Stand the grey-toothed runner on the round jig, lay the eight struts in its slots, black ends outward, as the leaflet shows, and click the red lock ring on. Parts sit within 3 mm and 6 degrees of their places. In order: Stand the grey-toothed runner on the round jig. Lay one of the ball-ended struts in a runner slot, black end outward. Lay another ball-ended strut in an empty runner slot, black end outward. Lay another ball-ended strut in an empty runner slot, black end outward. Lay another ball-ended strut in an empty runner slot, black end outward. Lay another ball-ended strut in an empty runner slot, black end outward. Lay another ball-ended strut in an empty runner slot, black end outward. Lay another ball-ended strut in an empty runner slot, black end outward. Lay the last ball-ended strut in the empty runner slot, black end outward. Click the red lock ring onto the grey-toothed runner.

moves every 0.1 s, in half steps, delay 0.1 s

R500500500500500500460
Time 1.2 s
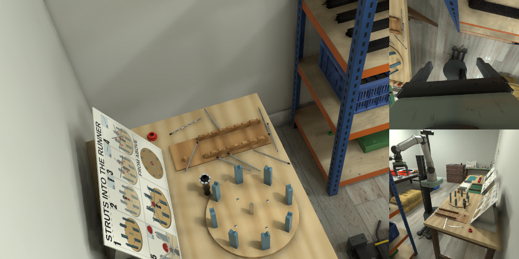C551 R619747519486599507584508553110e638659430

R487504489501498503460
R468512472504494506460
R447518455508488507476
R428524443511484511500
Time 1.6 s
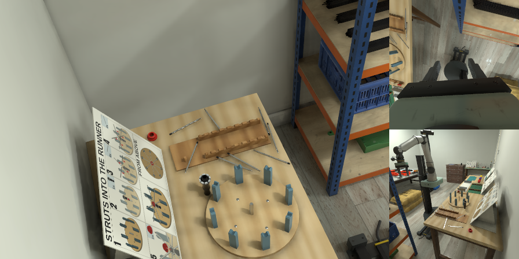C551 R614748515483598509582509556053e639659428

R420528436512484513500
R420528431512484513500
R420526431510484513500
R419526433510484513500
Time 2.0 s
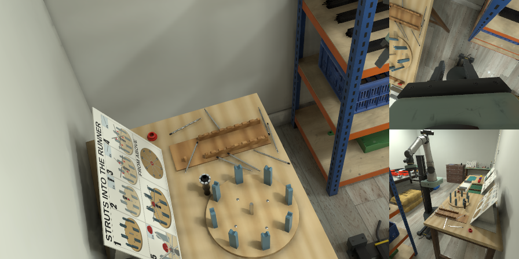C551 R597754500473595515574511567045e642656418

R421528434512484513500
R422528432512482513500
R420526431511482515500
R419526433509484514500
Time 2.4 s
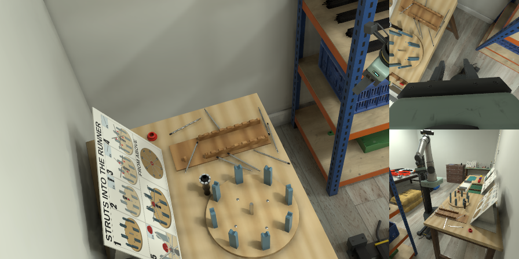C551 R579761485461590518563511577045e643656413

R421526434510484513500
R419526433512482513500
R429522440510484513500
R443518449507488509500
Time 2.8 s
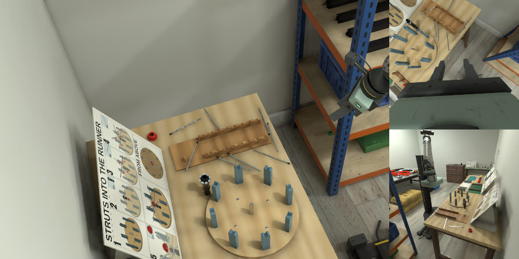C551 R561767470450584520551510585045e640656413

R448516458507490509500
R453514462507490509500
R461512467506492507500
R467510470504492506500
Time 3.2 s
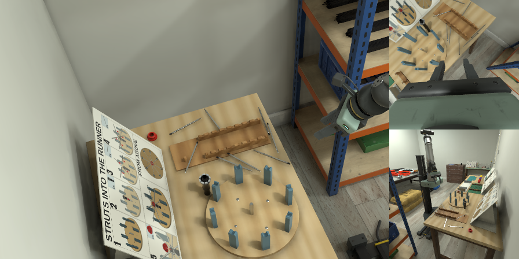C551 R551770461443580520544509589045e635657414

R466510471504492506500
R466510471504494506500
R458512464506492507500
R447516455507488509500
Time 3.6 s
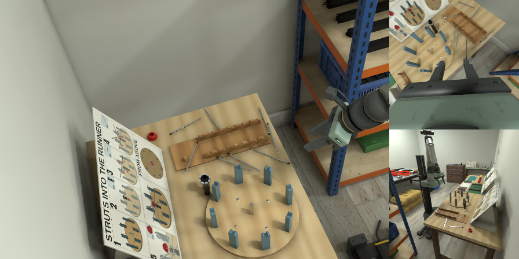C551 R543773454439577519539508592045e630658415

R436520449509486510500
R430524442510486513500
R428526437512486513500e423526456
R434524444511486511500e427528445
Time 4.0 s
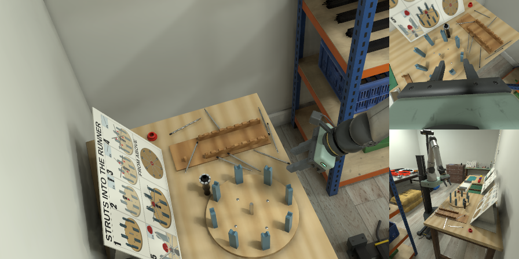C551 R529778441431570518528504596045e617661410

R446520453507488509500e440528446
R464516466505492509500
R480512481
R492506493
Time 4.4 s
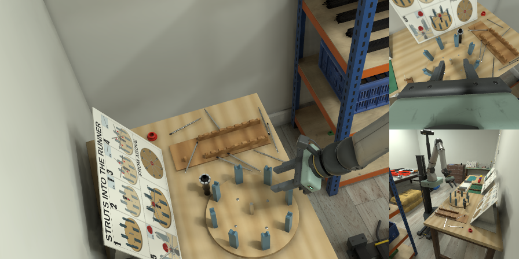C551 R518782432425565516521500598045e604667399

hold
hold
R500500500
B500499500
B500492500
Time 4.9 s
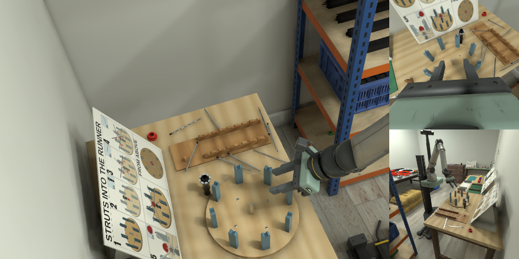C551 R518782431425564516521500598045e603668398

B500478500
B500463499
B499452499
B499446500
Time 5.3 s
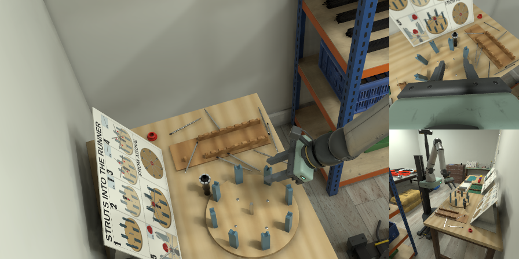C551 R515782443425564516521500598045e600667407

B500444500
R498502499 B500447499
B500454499
B500466500
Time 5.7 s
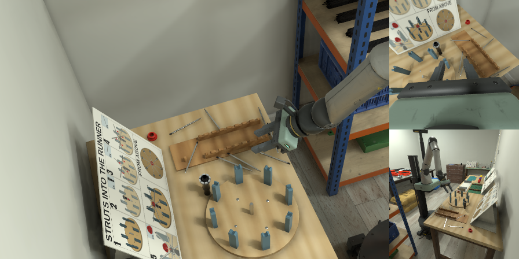C551 R508783467425564516521500598045e594668431

B500481500
hold
hold
R487506489500506500500e482516452 B500500500
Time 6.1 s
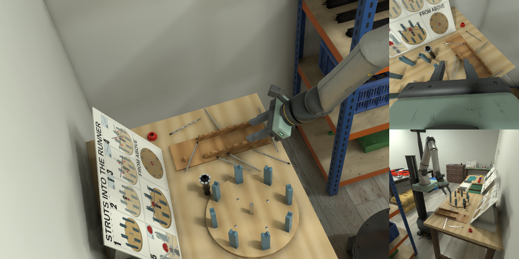C551 R506783473425564516521500598045e591668441

R471510480500510500500e467532405
R455514467502514501500e463550376
R449514460501520503500e466566359
R441516455501522503500e473580358
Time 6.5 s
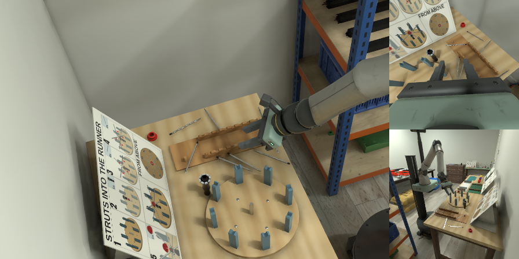C551 R500785468427564522529500596045e586674423

R434518450503524503500e481588370
R433520447503524503500e486588393
R436520449501524503500e488578418
R444520456502522501500e488566444
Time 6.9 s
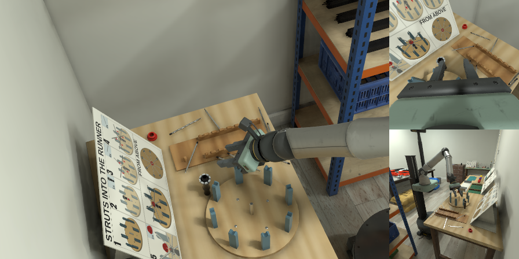C551 R485789457431563535546500589045e581692397

R452518464502518501500e489552463
R465514473501514503500
R481510484
R490508492500504500500
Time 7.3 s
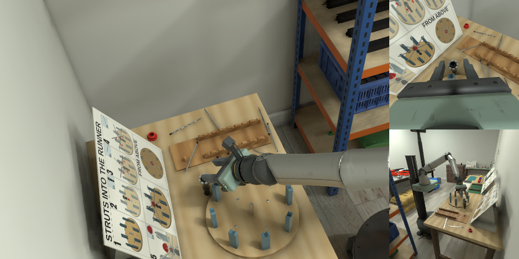C551 R476793450435562545557500582045e579704388

R496504499
R498502499
hold
hold
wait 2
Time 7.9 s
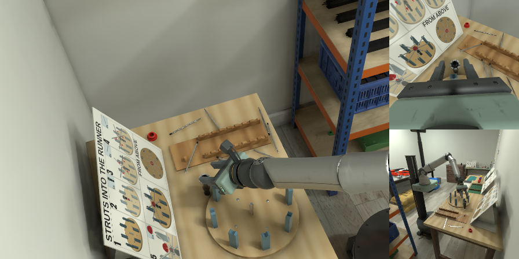C551 R475794449436562545558500582045e578705387

hold
R491518505
R486538509
R482546512500502500500
R484544513
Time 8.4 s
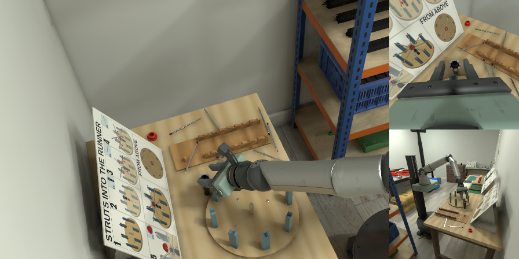C551 R473799451436562546558500582045e575709387

R490536509
R497522503
R500510500
hold
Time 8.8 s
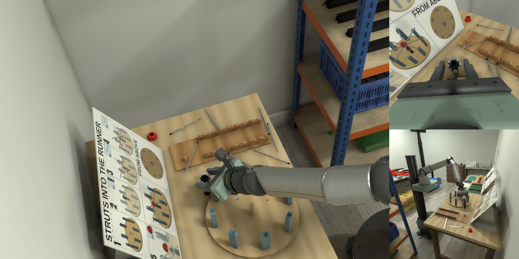C551 R471806452436562546558500581045e571716387

hold
R500500500500500500460
R500500500500500500460
R500500500500500500460
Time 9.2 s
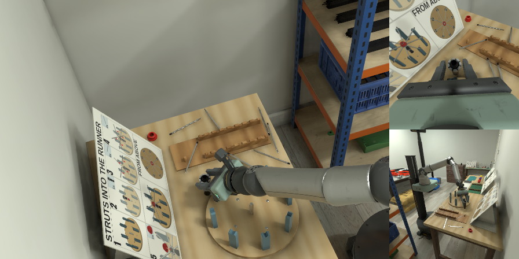C551 R471806452436562546558500581032e571716387

hold
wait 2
R500476500
R500450500
R502426501
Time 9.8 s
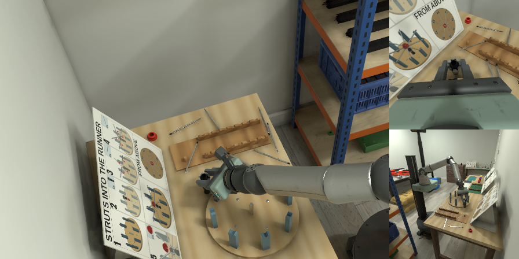C551 R471802452436562546558500581032e572715387

R502412501
R503406497e531412542
R510414491500496500500e536414545
R536444474500484500500
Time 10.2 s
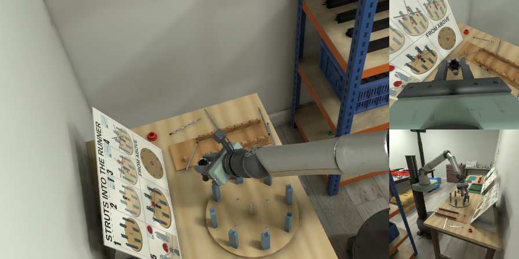C551 R472783452436562545558500582032e577698394

R564480452500474500500
R577500442500470500500
R578508445500468500500
R575512446500470500500
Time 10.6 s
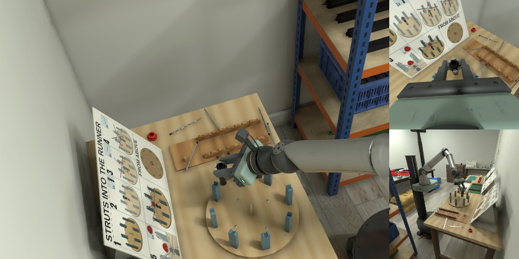C551 R486779441428562532541500591032e591692387

R570516448500472500500
R555524459500478500500
R536530474500484500500
R518528488
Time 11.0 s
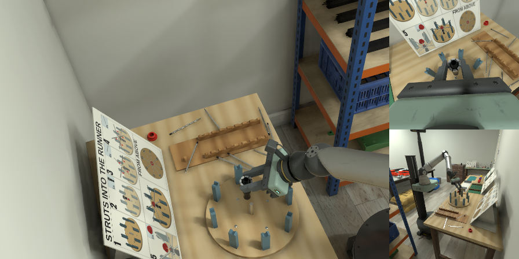C551 R500783432423562517522501597032e604698373

R505520498500498500500
R500512500
R500506500
hold
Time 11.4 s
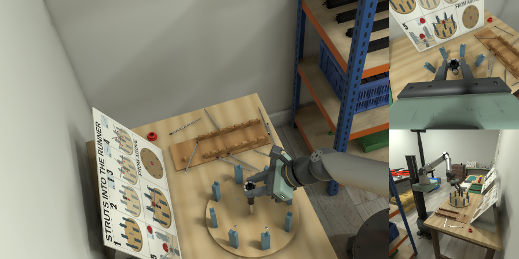C551 R502787431423562516520501598032e604703370

hold
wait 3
R500510500
R500522500
R500524500
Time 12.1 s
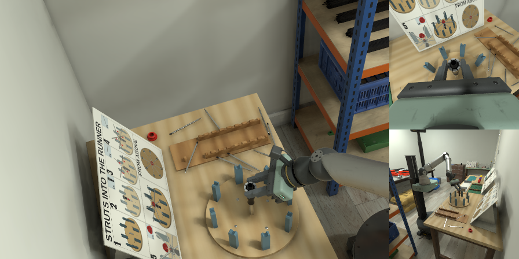C551 R502788431423562516520501598032e604704369

R500524500
R500534500
R500546500
R500544500
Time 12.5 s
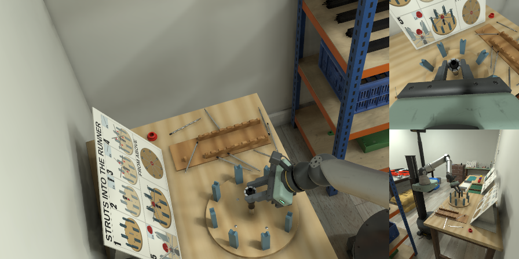C551 R502794431423562516520500598032e601711367

R500536500
R500526500
R500518500
hold
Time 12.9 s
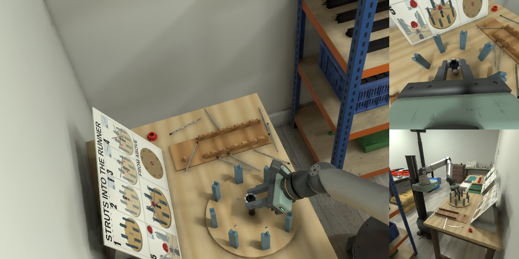C551 R502803431423562516520500598032e599720364

hold
R500506500
hold
hold
R500500500500500500500
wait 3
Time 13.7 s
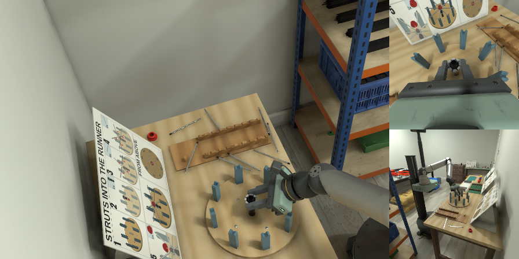C551 R502803431423561516520501598032e599721364

R500500500500500500514
R500500500500500500512
hold
hold
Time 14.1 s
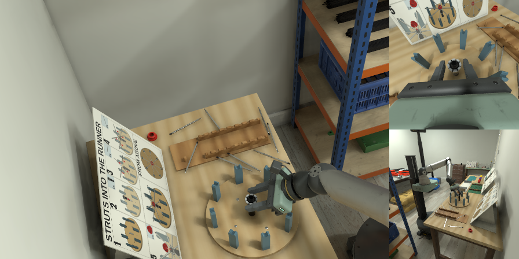C551 R502803431423561516520501598044e599721364

R499492502
R499468504
R495450517501504498500
R489446549499514497500
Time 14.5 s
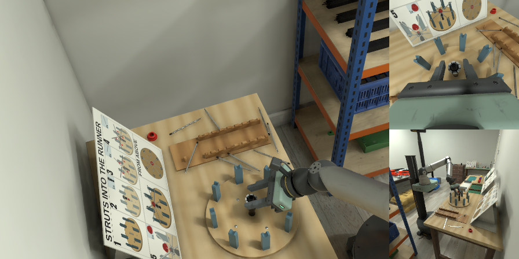C551 R502798432423562516521500598044e599717365

R479460580498524499500
R474484597500528500500
R473508601501530498468
R474522604499530497500
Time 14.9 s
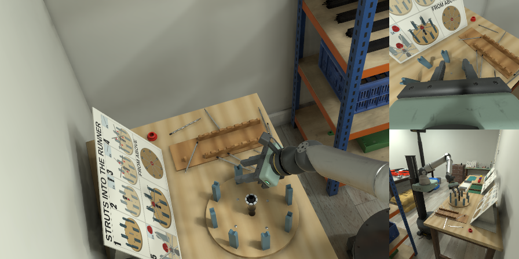C551 R497792450428562529538501592044e592707374

R476528603498530499500
R477530601500530500500
R477532601500530500500
R477532601499530497500
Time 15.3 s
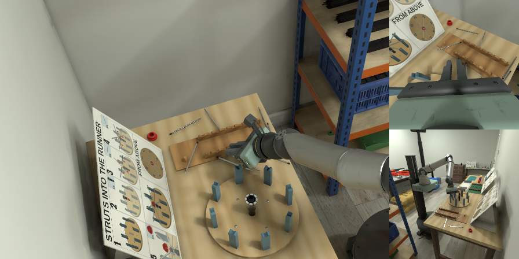C551 R491798472437563545558501581012e576710385

R476532598499530497500e438522568
R476532598500530500500
R478534599500530500500
R478532599498528499500
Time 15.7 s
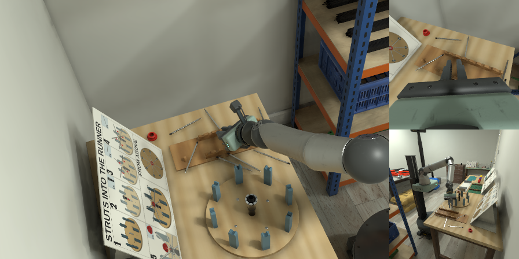C551 R485806495450564558576501565012e562716400

R479530591499526497500
R483528575501524498500
R488522558500518500500
R492516536500510500500
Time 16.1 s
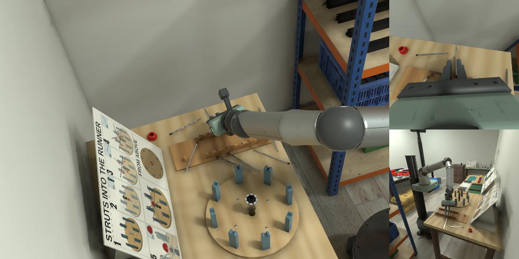C551 R481813513463565566587500549012e552717422

R495510517500506500500
R498506506
R500502504
hold
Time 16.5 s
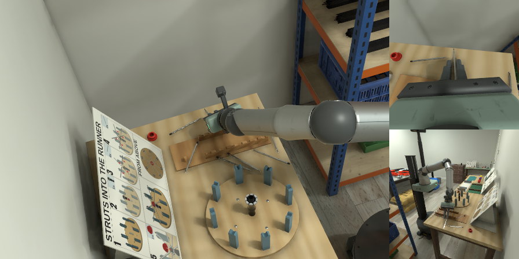C551 R480815517465565568589500546012e550719428

hold
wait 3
R493514512
R486526525
R485530526
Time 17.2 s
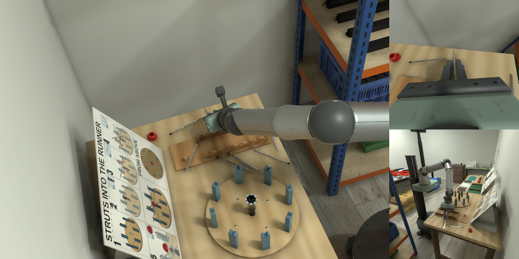C551 R479817519465565568589500546012e549721429

R490524520
R494520510
R497514503
R500508500
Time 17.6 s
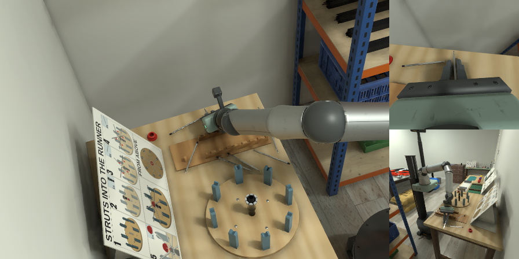C551 R476822523465565568589500546012e547726433

hold
hold
R500500500500500500488
hold
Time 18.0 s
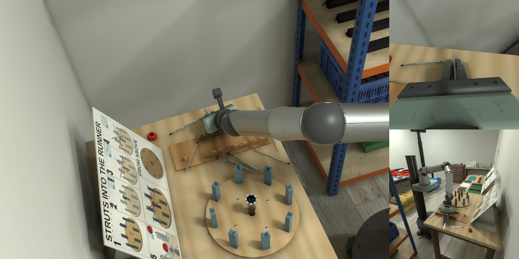C551 R476822523465565568589500546009e546727433

hold
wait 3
R500472500
R502444494499498502500
R512432470499486502500
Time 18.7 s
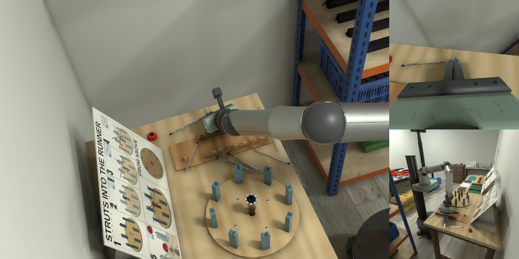C551 R476820523465565568589500546003e547725433

R522436444500474500500
R529454428500468500500
R531472422502466501500
R533480418502464501500
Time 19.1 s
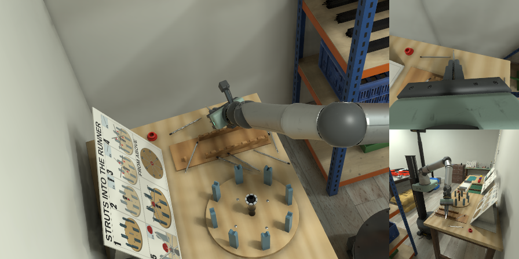C551 R481807512454565560580501560003e553715420

R533480416502464501500
R533482418501464503500
R533486416501464503500
R533484416500464500500
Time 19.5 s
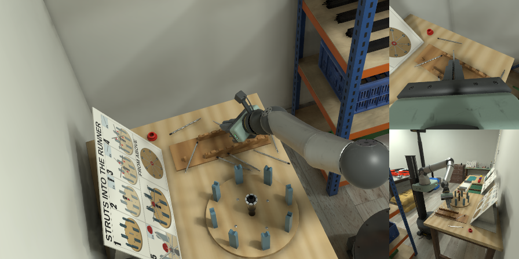C551 R489802494438564546560501580003e562720397

R533484416500462500500
R536486415499462502500
R536486415499464502500
R536484415500464500500e539486466
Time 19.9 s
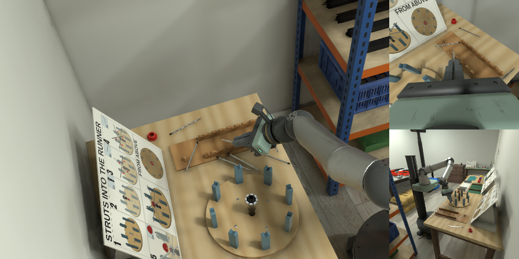C551 R497799475427563527535501594003e571719386

R536484415500462500500e539488468
R536486415502462501500e537486472
R536486415500462500500e537482476
R536486415499464502500e537484478
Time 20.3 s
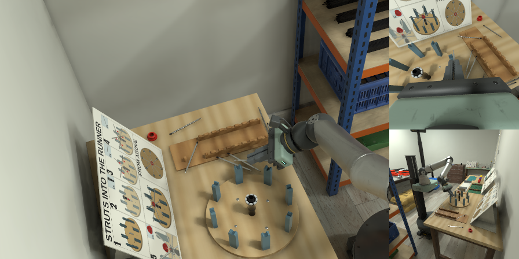C551 R505795456422562506507500600003e580716378

R537492418499464502500e534486479
R533502427500468500500e526494484
R525512443500474500500e516502487
R513518467500486500500e503512493
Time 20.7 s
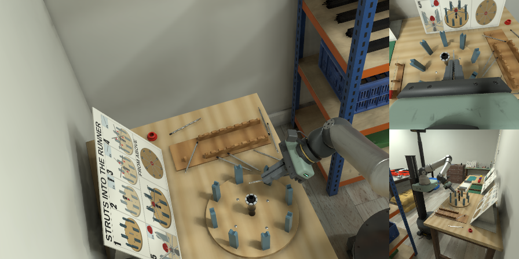C551 R514793438422561485481500598003e588713373

R505520487500494500500e495516496
R501516496e494510500
R500508500e496506500
hold
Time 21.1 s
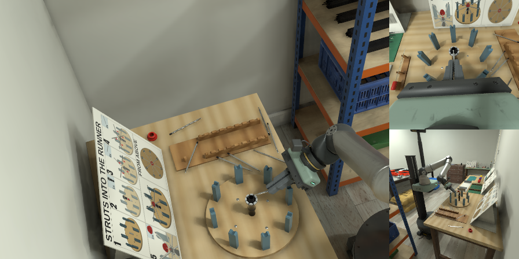C551 R516797434423561479474500596003e588716372

hold
hold
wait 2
R499512502
R499520502498500499500
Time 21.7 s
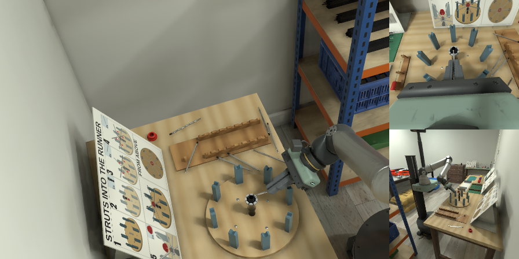C551 R516797434423561479474500597003e588716372

R500520500
R500514500
hold
hold
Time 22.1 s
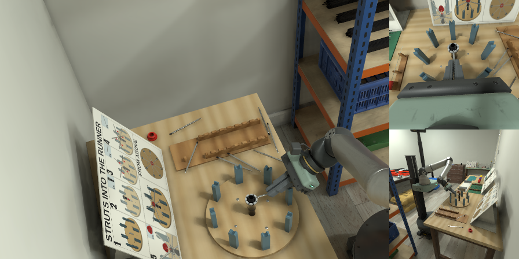C551 R516801434424561479474501597003e585719373

hold
R500500500501500498514
R500500500501500498508
hold
hold
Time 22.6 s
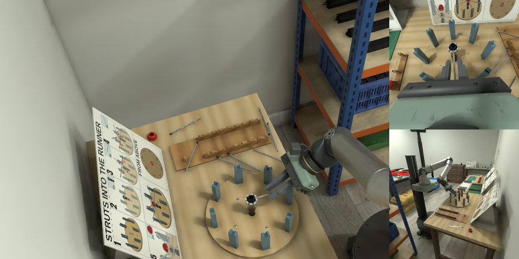C551 R516801434424562479474500597017e586718373

hold
hold
R499486502
R499458504e516472502
R487446521499498502500
